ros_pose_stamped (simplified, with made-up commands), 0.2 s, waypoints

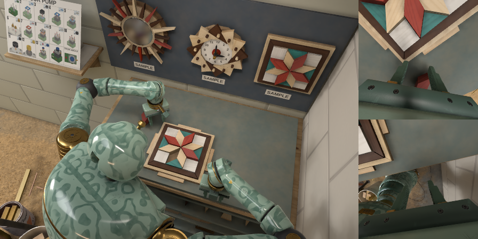R 358 -182 112, 0 0 -100, 43 -90 0, 48. L 465 250 100, 0 -1 -100, -91 42 0, 51. Base. Camera -41 -374 1136, 45 42 -79, 70 -72 1
right_pose: {position: {x: 0.3576, y: -0.1823, z: 0.1121}, orientation: {x: -0.975, y: -0.223, z: 0.002, w: 0.000}}
right_gripper: {position: 0.0476}
left_pose: {position: {x: 0.4653, y: 0.2501, z: 0.0998}, orientation: {x: 0.540, y: -0.842, z: 0.004, w: 0.002}}
left_gripper: {position: 0.0505}
base: {forward: 0.0000, left: 0.0000, turn_left: 0.000}

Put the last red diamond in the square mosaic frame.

right_pose: {position: {x: 0.3577, y: -0.1825, z: 0.1120}, orientation: {x: -0.975, y: -0.223, z: 0.001, w: 0.000}}
left_pose: {position: {x: 0.4676, y: 0.3000, z: 0.0983}, orientation: {x: 0.529, y: -0.849, z: -0.001, w: 0.001}}
base: {forward: -0.0001, left: 0.0000, turn_left: 0.000}
